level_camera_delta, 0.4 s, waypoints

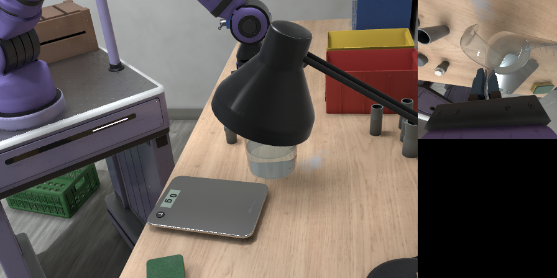R 54 465 903, 3 100 -7, 26 -7 -96, 7. Camera 623, -6 50 86, 99 12 0

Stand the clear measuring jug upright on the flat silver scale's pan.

R420501452499503500493
